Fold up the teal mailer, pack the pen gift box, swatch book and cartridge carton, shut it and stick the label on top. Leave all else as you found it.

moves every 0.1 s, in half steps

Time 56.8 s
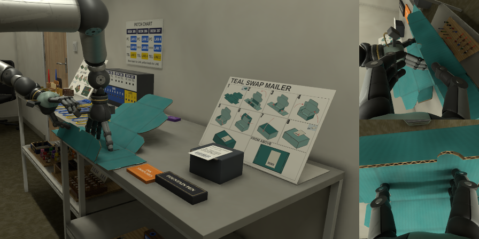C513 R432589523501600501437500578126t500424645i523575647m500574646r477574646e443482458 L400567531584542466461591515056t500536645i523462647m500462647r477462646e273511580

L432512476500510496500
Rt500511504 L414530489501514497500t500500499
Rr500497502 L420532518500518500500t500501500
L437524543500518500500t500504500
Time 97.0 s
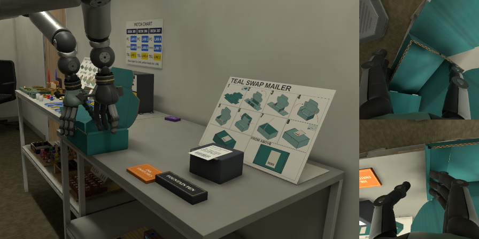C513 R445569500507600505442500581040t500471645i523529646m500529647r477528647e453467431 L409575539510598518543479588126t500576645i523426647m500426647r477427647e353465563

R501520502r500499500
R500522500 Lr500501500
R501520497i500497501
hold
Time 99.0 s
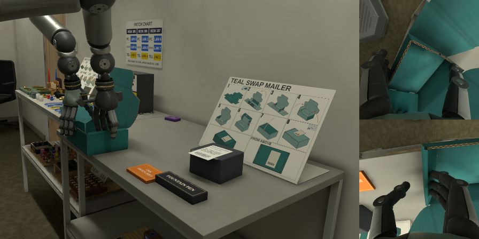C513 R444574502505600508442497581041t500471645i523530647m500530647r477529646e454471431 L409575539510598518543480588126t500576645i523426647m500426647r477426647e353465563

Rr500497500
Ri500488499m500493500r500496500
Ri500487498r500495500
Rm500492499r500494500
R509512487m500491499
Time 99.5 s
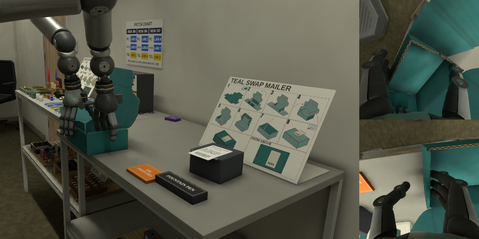C513 R444576502506600507442498581042t500471645i523530647m500530648r477530647e454472432 L409575539510598518543479588126t500576645i523426647m500426647r477426647e353465563

R509516487i500486497r500493499
R509520487m500491498 Lr500501500
R509522487i500486497m500490498r500493499 Lt500477507
R509522487i500486497r500492499
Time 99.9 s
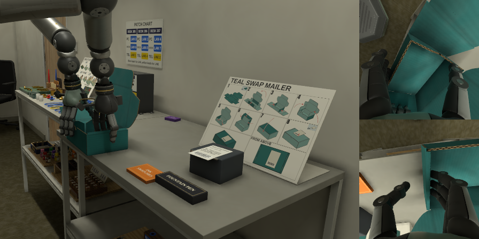C513 R444577502506600507442498581041t500471645i523529647m500529647r477529647e454473432 L409575539510598518544479588126t500576645i523426647m500426647r477426647e353465563

R510520484
hold
Rm500491498
Ri500486497m500490498r500492499
R510510484t500502500i500493499m500494499r500496499 Lr500499500
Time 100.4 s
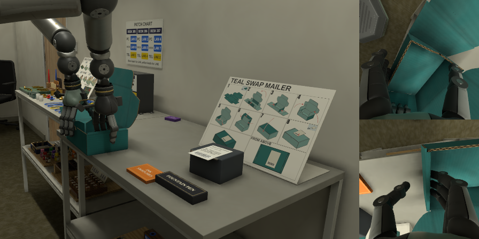C513 R444578502506600507442498581040t500471645i523528647m500529647r477529647e454473432 L409575539510598518544479588126t500576645i523426647m500426647r477427647e353465563

R507490487497500495500i500497499m500497499r500497499 Lt500478506
R504468491500500491500t500509498i500494499m500494499r500494499
R497452499504502487500t500518494i500488497m500488497r500488497
R490452507509502482500t500520493i500486497m500485497r500486497e492466502
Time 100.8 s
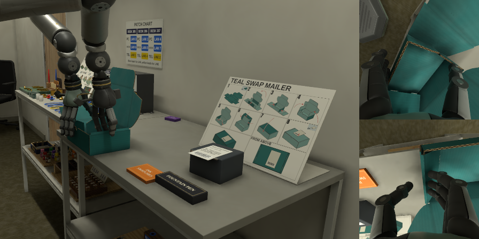C513 R444571502513599510442500582025t500481642i523524646m500523646r477523645e454470431 L410575539510598518543479588126t500576645i523426647m500426647r477425646e353465563

R487474518516500474500t500518493i500488497m500488497r500488497e492480511 Lr500501500
R484500526521500467500t500514495i500489498m500490498r500490498e493496521 Lt500478506
R485526519524500463500t500510496i500491498m500491498r500491498e495514530
R489540510526500462500t500488507i500504503m500504503r500504503e493528539
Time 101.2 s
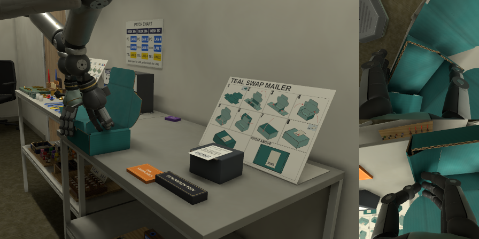C513 R442571506536590525442500582000t500497636i523512643m500512643r477512643e452468435 L410575539510598518544480588126t500576645i523426647m500426647r477425646e353465563

R493548504526500462500t500485508i500506504m500505503r500505503 Lr500502501
R496554497523500466500t500480510i500507504
R500556491517500471500t500476511r500502501 Lt500478507
R503558487513500480500t500481511m500499501r500500501
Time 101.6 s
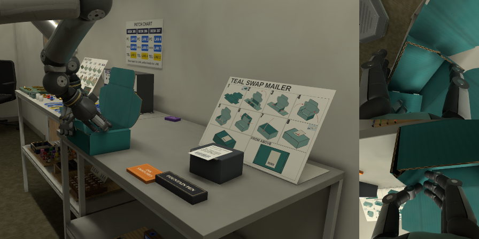C513 R440574508557572541441500581002t500498636i523520647m500517646r477518646e449474447 L409575539511598517545480587126t500577644i523426647m500426647r477426647e353465563

R504558487505500493500t500488510i500499500m500496501r500496501
R507504501499500503500t500489509 L505502502500500500500t500477507
Rt500490509m500494500r500494500
Rt500493506i500498499m500494499r500494499 L504504498
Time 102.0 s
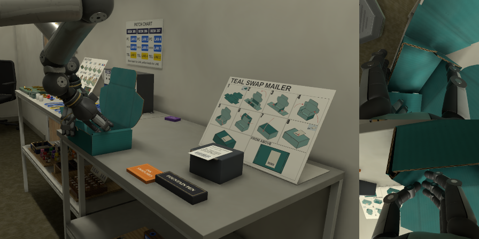C513 R441574509557572541441501581000t500496641i523520647m500513647r477513647e448475448 L411575539513597520545476586126t500569648i523426647m500426647r477425646e353465562

Rt500497504m500494499r500494499 Lt500485504
R499506494t500497504m500494500r500494500 Lt500487503
Rt500498503m500494500r500495500 Lt500488503r500503501
Rm500494499r500495500 Lt500490503
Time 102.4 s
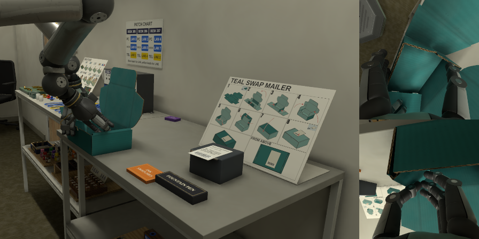C513 R441574509557571542441500581000t500497643i523519647m500510648r477507647e448475448 L411575539512597519545477586126t500569647i523426647m500426647r477426646e353464563

Rt500505498i500494499m500492497r500495498 Lt500491503
Rt500515491i500488496m500486493r500490495 Lt500492502
Rt500524484i500482494m500480490r500486493 L499498498t500493502
Rt500521486i500487495m500481491r500489494 L500490500496498504500t500494502
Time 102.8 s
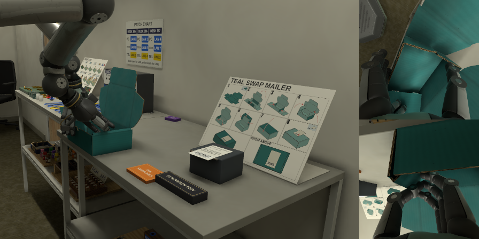C513 R441574509557571541441500581000t500502640i523509644m500511648r477496642e448475448 L411574539511598518545478587124t500568648i523426647m500426647r477427647e353464563

Rt500515491i500493497m500482492r500496498 L504490500497492508500t500497501
Rt500509495i500499500m500483493r500503502 L506494499500486509500t500501500
Rt500505497i500503501m500485494r500506503 L504498498t500504499
Rt500501499i500505502m500487495r500507503 L500500500499496503500t500505498r500501501
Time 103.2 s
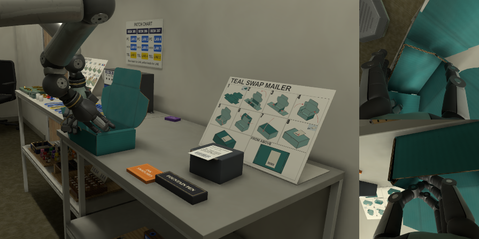C513 R441574509557571541441500581000t500502641i523507643m500512649r477497642e448475448 L412573539506598519540480589125t500568648i523426647m500426647r477427647e355464560

Rt500498501i500506502m500489496r500507503 L498508501t500506498
Rt500496502i500506503m500491497r500506503 L496514502496498502500t500506497
Rt500496502i500506502m500493497r500505502 L496518502495500503500
Rt500496501 L497522504493500504500t500503498
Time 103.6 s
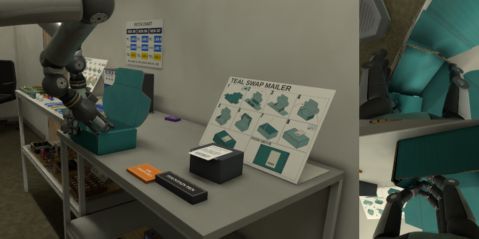C513 R441574508557571541441500581000t500498643i523514646m500511648r477503645e448475448 L412575539505598517540482590126t500577644i523426647m500426647r477426647e356465561

Rm500495498r500502501 L496526506491498504500t500501499r500501500
Rt500501499i500499499m500493497r500499500 L495528507491498504500
Rt500503500m500492497 L496528506t500495503
L498522505489500505500t500490505
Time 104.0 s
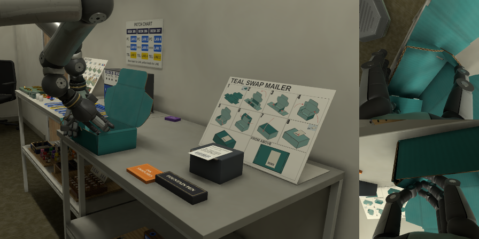C513 R441574509557571541441500581000t500498642i523515645m500510648r477503645e448476448 L412577540505598517539482590126t500588638i523426647m500426647r477426647e356467561

Rt500501500i500499500m500493497r500501500 Lt500486507
Rr500501500 Lt500481509
R500500500497500499500 L497516499t500479510
R501498506488492495500t500498501m500494498r500502501 Lt500476511
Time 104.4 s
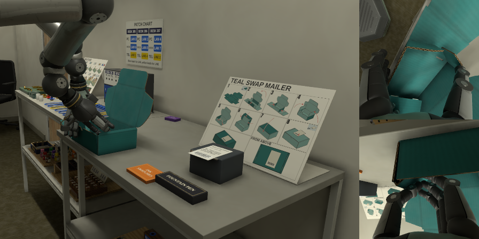C513 R441574509557572540441502581000t500498642i523515646m500510648r477504645e448476448 L412577540505598517539482590126t500587639i523426647m500426647r477425646e356467561

R503496514476484487500t500494502i500496501m500496498r500503501e482482527 Lt500474512
R502498517469488487500t500489502i500498501m500502498r500508501e463470552 Lt500472512
R504498518469496487500t500493502i500494501m500499499r500504501e447468569 Lt500471512
R505498515470502486500t500492501i500498500m500503499r500506500e441472570 Lt500470511
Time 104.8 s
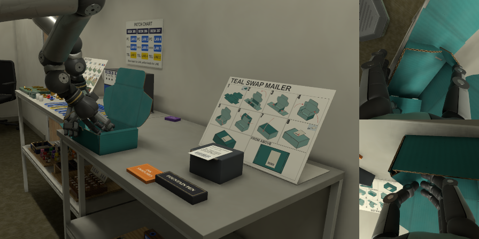C513 R442574512562573529437525573002t500490644i523512647m500510647r477509647e441470458 L412576541506598518538481590126t500582642i523426647m500426647r477426647e356467561

R509496513475502486500t500497501i500497500m500501500r500502500e440476564 Lt500470510
R512496510479500486500t500494500i500502499m500504500r500505500e447482551 Lt500471510
R513498507483500488500t500498500i500500499m500501500r500501500e457490539 Lt500472509
R512498505489500492500t500495500i500504499m500504500r500504500e469492527 Lt500472508
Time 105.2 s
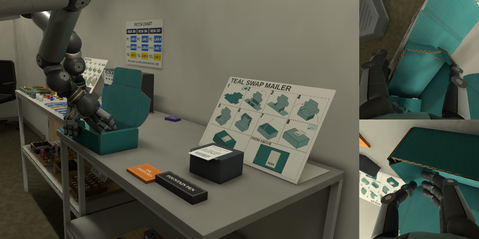C513 R444573514569570518440541569009t500486645i523513646m500513647r477513646e429466469 L412576541506598519538480590126t500578644i523426647m500426647r477426647e356467561

R512498505495500494500t500499500i500502500m500501500r500501500e480490514
R512498501t500495500i500506500m500504500r500504500e491492504
R512498501t500498500i500503500m500502500r500502500 Lt500473507
R511498499501500502500t500495500i500506500m500505500r500505500
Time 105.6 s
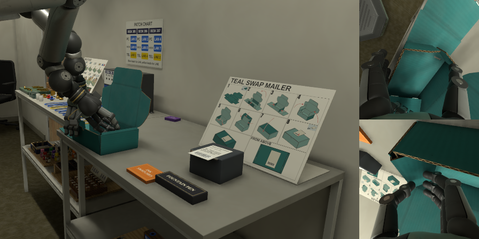C513 R446572514570569517441543568016t500482645i523517646m500516647r477516646e427464471 L412576541507598520538479590126t500576645i523426647m500426647r477426647e356466561

R511498499504502503500t500498500i500503500m500502500r500502500
R514496497506502504500t500496500i500507500m500504500r500505500
R516496496507502505500t500498500i500504501m500502500r500502500 Lt500477506
R520496495512502510500t500494500i500507501m500505500r500505500
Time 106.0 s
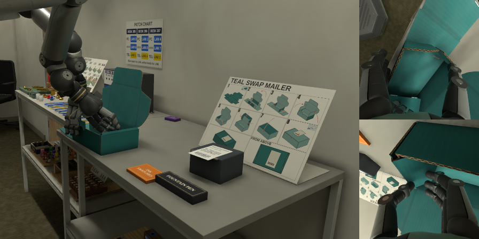C513 R447572513567571520439538569020t500481644i523522646m500519647r477520646e429463468 L412575541507598519537479590126t500573646i523426647m500426647r477426647e356466561

R521498492518502513500t500489500i500509500m500507500r500507500
R522506491523502520500t500483501i500513500m500510500r500510500e563504428 Lt500479505
R522514491527502522500t500489502i500504500m500501500r500501500e579524407 Lt500480505
R523522488530504525500t500486502m500502500r500501500e588548386 Lt500481505
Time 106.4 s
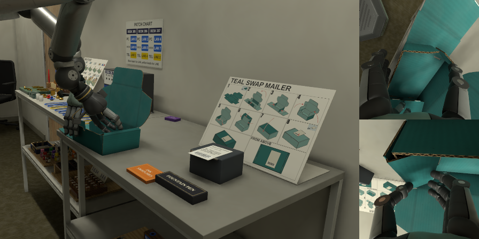C513 R448571513558575532436517575030t500478642i523532647m500526647r477526647e441463455 L412575541507598519539480590126t500576645i523426647m500426647r477427647e356466561

R491504500487496493500t500482503i500499500m500503500r500503500e470492538 L509498504500496500500t500479506r500501500
Rt500477503i500501500m500506500r500506500 L510496506t500479506r500499500
Rt500479503 Lt500487503
R487496502t500487501e481492521 Lt500510497
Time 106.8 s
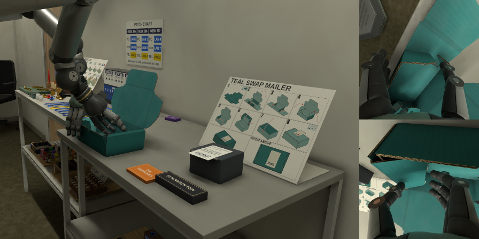C513 R448573514560575528436525572055t500458645i523531647m500531647r477531647e439463457 L413576542507598520537479590113t500557650i523426647m500426647r477426647e357466560

Rt500493501 L497492495t500517495
Rt500504500 Lt500517495
R498498496500500500500t500510500 L498498496500500500500t500511496r500501500
Rt500512500 L497504499
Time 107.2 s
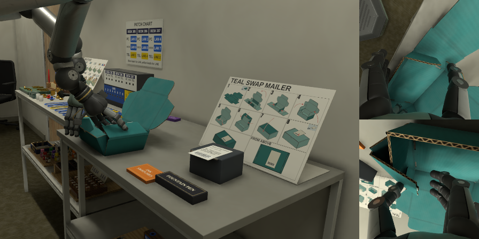C513 R450572512562574526437528572056t500458645i523532647m500531647r477531647e437462459 L412576542506598520537479591126t500573646i523426647m500426647r477426647e356466561

Rt500512499
Rt500511499
Rt500510499
Rt500509499
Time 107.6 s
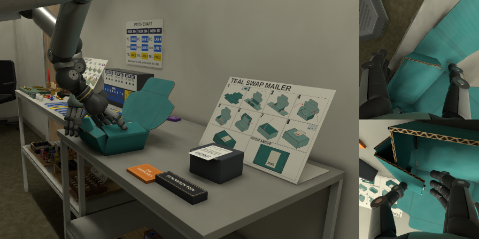C513 R450572512563574525437528573048t500465645i523532647m500531647r477531647e437462459 L412576542506598520537480591126t500575645i523426647m500426647r477426646e356466561

Rt500508499
hold
Rt500507499
R493504504503496505500 L496498497
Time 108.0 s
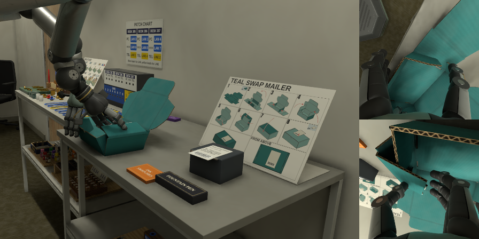C513 R450571512563574525437529572047t500467645i523532647m500531647r477531647e437462459 L412576542506598520537480591126t500575645i523426647m500426647r477426646e355466561

R492502502505488515500e541506444 L487490491
R495500494505480524500e570516398 L479474486t500498500i500502500m500502500
R496500491507474528500e577528372 L486442489t500494500i500506500m500506500
R498500492508472530500e567532366 L500420496500494500500t500491500i500509500m500509500
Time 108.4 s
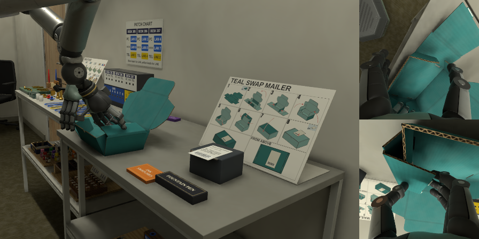C513 R449570512546581536424516563046t500468644i523532647m500531647r477531647e448463442 L409568540506598520537479591124t500571645i523430647m500430647r477426646e353462562

R498500492506472530500t500505500e550530377 L523430502495468498500t500489500i500510500m500510500
R499502494506474530500e535526391 L544456503487442497500t500490499i500510499m500510499
R497502495506474530500t500503500 L560488504483422497500t500492499i500510499m500511499
R499504494506472530500i500498500m500498500r500498500 L571510503482410496500t500494499i500503499m500504499e545536473
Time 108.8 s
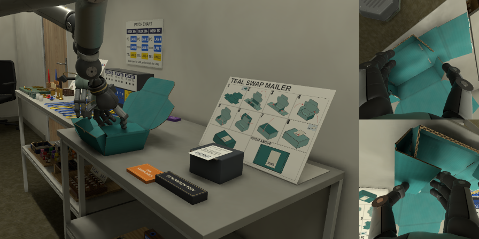C513 R449568510522586545412498548045t500469644i523535647m500531647r477531647e455467420 L419560540500599512491488599099t500560645i523443647m500443646r477426646e355461560

R502506495508470530500 L574524501482408496500t500495500i500504500m500504500e547542470
R504506491507472532500t500509499i500492499m500495499r500495499 L569532499482416496500t500503501m500502500r500504501
R504504489506472530500t500518496i500489498m500491498r500491498 L549558496489442496500t500491503i500510501m500509501r500510503
R505500493508472530500t500526491i500485497m500487497r500487497 L528580497495470498500t500503500i500502500m500501500r500503500
